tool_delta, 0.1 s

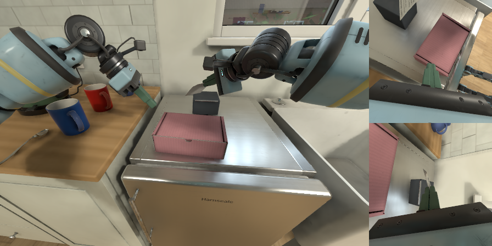R 78 143 455, -41 51 76, -23 -86 45, 0. L -103 182 375, 56 82 10, 18 0 -98, 0. Base. Camera 321, 0 57 82, 100 0 0

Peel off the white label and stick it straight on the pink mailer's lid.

R519486485500524487499 L500500500500500500501
